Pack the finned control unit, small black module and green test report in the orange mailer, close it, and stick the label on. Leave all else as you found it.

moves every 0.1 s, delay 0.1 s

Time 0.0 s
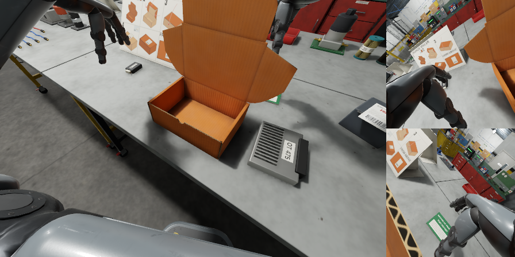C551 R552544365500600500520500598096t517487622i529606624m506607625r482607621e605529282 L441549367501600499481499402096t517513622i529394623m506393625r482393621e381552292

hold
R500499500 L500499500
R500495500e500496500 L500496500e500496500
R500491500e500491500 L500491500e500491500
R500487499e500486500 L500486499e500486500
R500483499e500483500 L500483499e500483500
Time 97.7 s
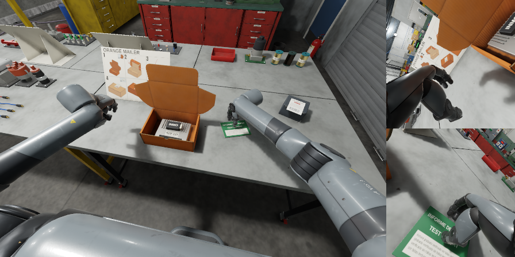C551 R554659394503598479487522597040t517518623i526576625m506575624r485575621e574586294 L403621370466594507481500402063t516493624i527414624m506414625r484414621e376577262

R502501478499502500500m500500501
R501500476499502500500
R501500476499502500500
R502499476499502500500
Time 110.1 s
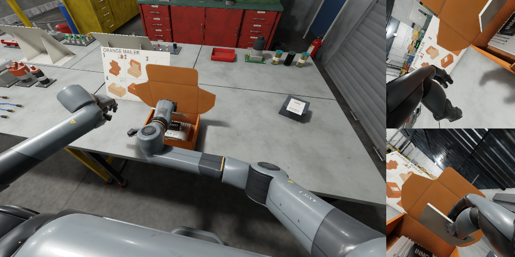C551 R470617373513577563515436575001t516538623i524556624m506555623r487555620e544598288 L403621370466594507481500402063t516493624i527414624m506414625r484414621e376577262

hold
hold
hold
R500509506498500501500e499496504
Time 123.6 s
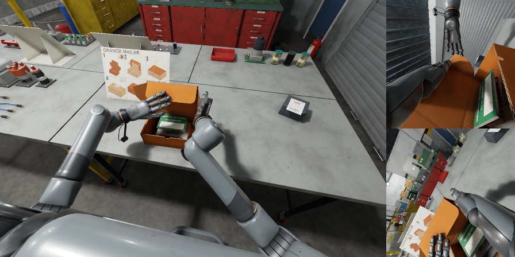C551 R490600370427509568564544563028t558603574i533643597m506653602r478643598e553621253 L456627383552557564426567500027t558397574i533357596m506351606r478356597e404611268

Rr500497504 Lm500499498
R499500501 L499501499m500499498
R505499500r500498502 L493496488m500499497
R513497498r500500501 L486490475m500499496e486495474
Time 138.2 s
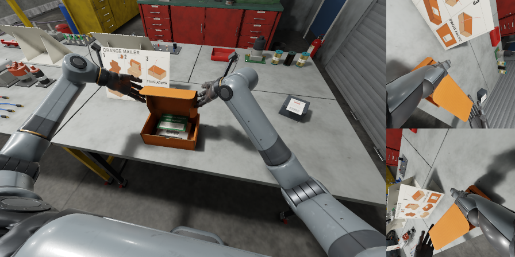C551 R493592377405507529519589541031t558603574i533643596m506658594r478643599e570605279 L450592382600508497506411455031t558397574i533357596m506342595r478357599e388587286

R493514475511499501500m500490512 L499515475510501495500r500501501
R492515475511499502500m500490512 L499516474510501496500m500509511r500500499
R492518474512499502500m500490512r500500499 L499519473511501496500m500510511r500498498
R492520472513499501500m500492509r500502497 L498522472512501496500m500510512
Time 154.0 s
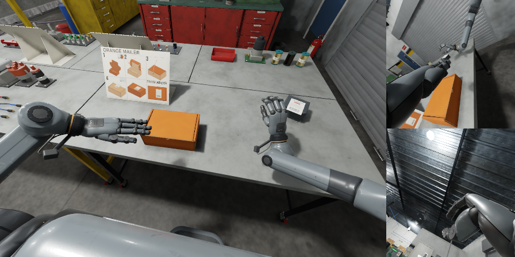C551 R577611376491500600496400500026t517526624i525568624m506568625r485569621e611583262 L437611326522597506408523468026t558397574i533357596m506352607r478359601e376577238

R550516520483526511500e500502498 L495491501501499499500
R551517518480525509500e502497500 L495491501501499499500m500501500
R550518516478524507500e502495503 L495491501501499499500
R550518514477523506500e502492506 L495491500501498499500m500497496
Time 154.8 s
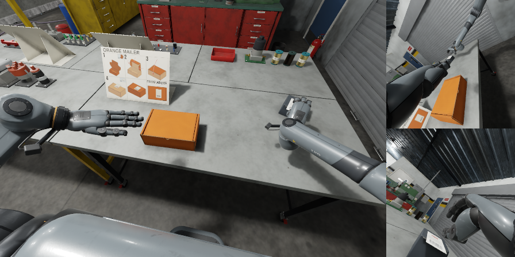C551 R622626388548553570531415543026t517526624i525568624m506568625r485569621e611580265 L433603327525596510410527466027t558397574i533357596m506350605r478359601e376577235

R504501501 L499499500
Lm500496495
hold
R501504501
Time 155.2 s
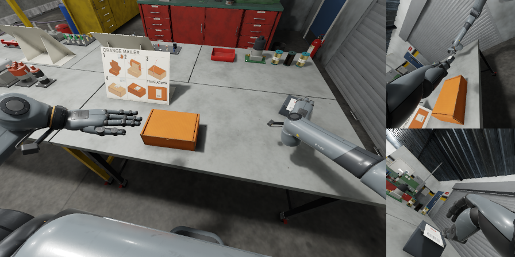C551 R624627388549558565535418546026t517526624i525568624m506568625r485569621e611579266 L432603328525596510410527466027t558397574i533357596m506351607r478359601e376577235

R506515505
R509524508 Lm500501500
R510526510
R510526511501499499500 Lm500497495
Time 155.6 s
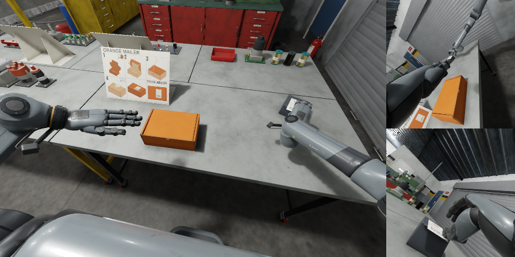C551 R627634390549558565535418546026t517526624i525568624m506568625r485569621e608582269 L432603328525596510410527466026t558397574i533357596m506352607r478359601e376577235

R511524511
R511520511
R510512512
R509506512 Lm500501500
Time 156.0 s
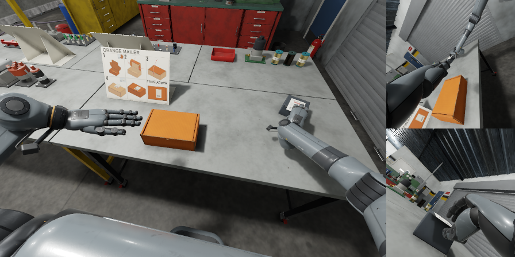C551 R632644395549557566533418546026t517526624i525568624m506568625r485569621e599588275 L432603328525596510410527466027t558397574i533357596m506350606r478359601e376577235

R509502513 Lm500497496
R508502511
R504501506
hold
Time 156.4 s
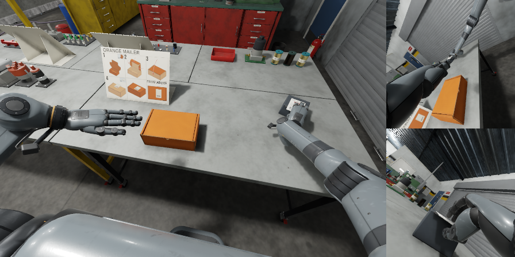C551 R635645400549557566533418546026t517526624i525568624m506568625r485569621e591588283 L432603327525596510410527466027t558397574i533357596m506351606r478359601e376577235

hold
hold
Lr500501500
Rt500506500i500497501m500495500r500495500
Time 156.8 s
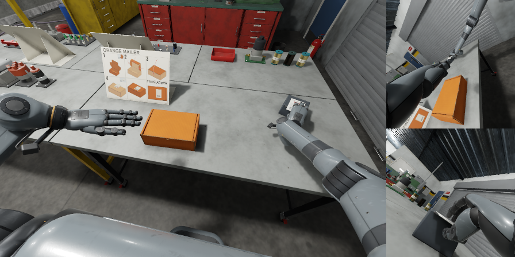C551 R635645400549557566533418546026t517526624i525568624m506568625r485569621e590588284 L432603328525596510410527466027t558397574i533357596m506350606r478359601e376577235

Ri500496501m500494500 Lr500496495
Rt500506500i500495500m500494500r501494500
Rt500506499i499493499m500494499r501494500
Rt500505499i499493499m500499499r501494500
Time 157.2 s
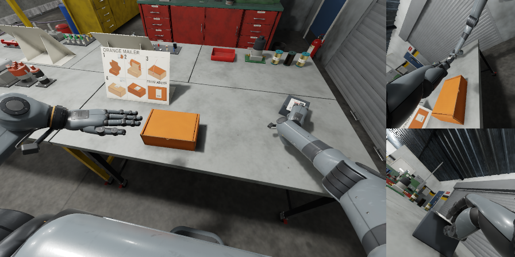C551 R635645400549557566533418546014t517532624i525563625m506563625r486563621e590588284 L432603328525596510410527466027t558397574i533357596m506350606r478359601e376577235

R500500500t500505500r501494500 Lm500501500
Ri500501500r501494500 Lm500497496r500501500
Rt500503500i500501500r500499499
Rt500505500 Lr500497496
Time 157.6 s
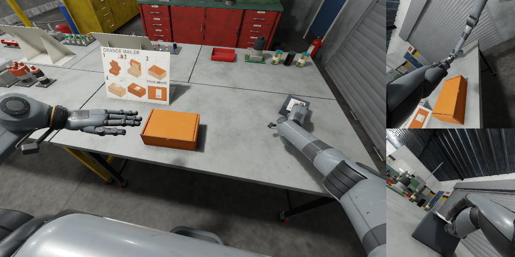C551 R636645400549557566533418546008t517537624i525560625m506562624r487557622e590588284 L432603328525596510410527466026t558397574i533357596m506352607r479360603e376577235

Rt500502499i500499499r500498499
Rt500505498i500496499m500499500r500498499 Lm500496495
Rt501506497i500494498m500498499
Rt501507498r500497499
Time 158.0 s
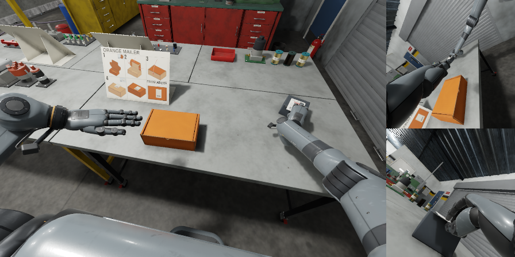C551 R635645400549557566533418546004t517540623i525560624m506561624r486558621e590588283 L432603328525596510410527466027t558397574i533357596m506350606r479359602e376577235

Rt501506498i500494498m500498499 Lm500501500
Rt501506498
Rt501507497i499493498m500498499r500496499 Lm500496495
Lm500494493
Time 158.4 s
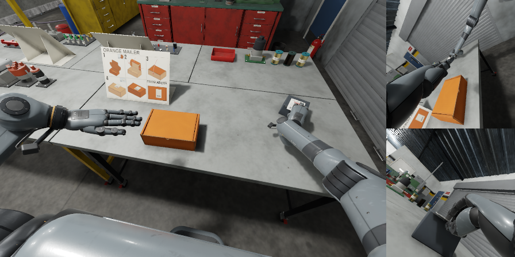C551 R636645400549557566533418546001t517542622i525559624m506561624r486558621e590588284 L432603328525596510410527466026t558397574i533357596m506353608r479359602e376577236

R500498500 L501501503500500499500
R499488499m500498500 L501504509500501496500
R498477497r500496498e528487485 L501507514500502494500m500501500
R496468494 L501508516499502493500
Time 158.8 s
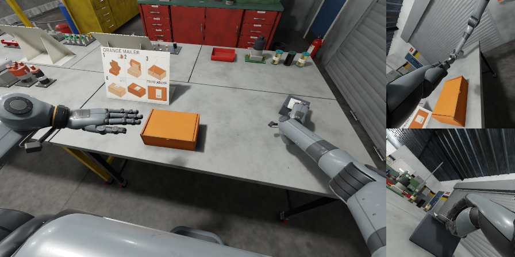C551 R635641400549557566533418546000t517544621i524556624m506559623r487556621e593587282 L432604330529595509411530466027t558397574i533357596m506350605r479359601e376578237

R493463492m500498499r500499500 L501508516499502492500m500497496
R488460490500499500500r500501501 L501508517500503492500
R477463488502497499500t501505499 L501509519500503493500m500494493
R459473484505495498500 L501509522500504493500
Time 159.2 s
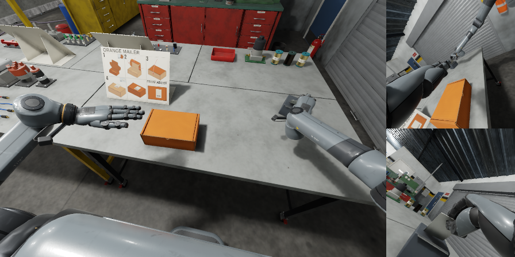C551 R631625396549556567533417546000t517544621i524556624m506559623r487554620e606580273 L434607337540591507414540470027t558397574i533357596m506351606r479359601e377582245

R446485483506494498500m500498499r500499500e508500487 L501509523499504492500
R439490485507493497500m500497499e502503493 L501510523499504492500m500501500
R438493487507493497500e498507497 L501511523500504493500
R437495488506493497500e494511501 L501510523500504495500
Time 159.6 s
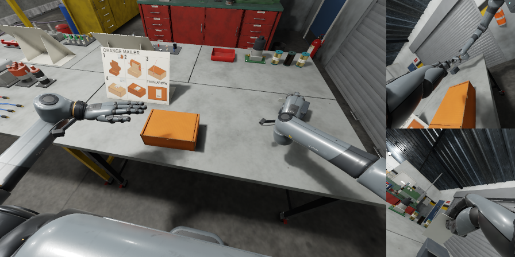C551 R607619390544549576526413541000t517544622i524556624m506559623r487554620e611579267 L435611347551586502417550474026t558397574i533357596m506352607r479359601e380588256

R438496489505494497500i500495498e491513504 L501509523499504497500m500495493r500497496
R438497490505494497500e488514507 L501508523500504497500
R438498492505494498500e485514509 L501509522500504498500
R438498493504494498500e482515511 L501510522500504499500
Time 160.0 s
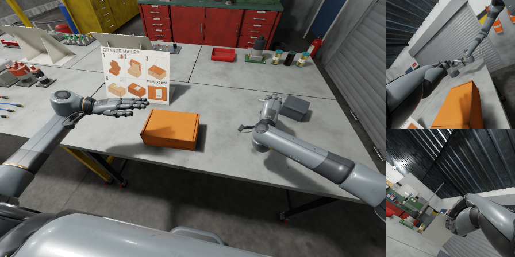C551 R580617386538541583518409537000t517544622i524556624m506559623r487554620e607584268 L435615357556583499419555480027t558397574i533357596m506351606r479359601e384591269

R437499493503494498500e480514513 L501510522500504501500
R437500494502494498500 L501510522500504503500
R438500495501495498500 L501510522501504504500m500501500
R437500494500495499500t500505498m500496498 L501511522501504504500m500497496
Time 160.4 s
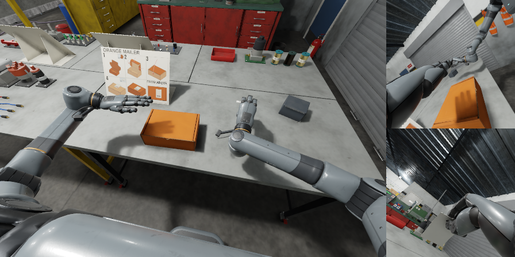C551 R553617384532537587513407535000t517544622i524556624m506559623r487554620e599590274 L435620366554584495417553485027t558397574i533357596m506350606r479359601e389591282

R437500494499495499500e471511516 L501511522501504505500
R438501495498495499500e468508518 L501511521502503507500
R438501496498495500500e466508516 L501512520502502509500
R438501495497496500500e463508514 L501513519502502509500
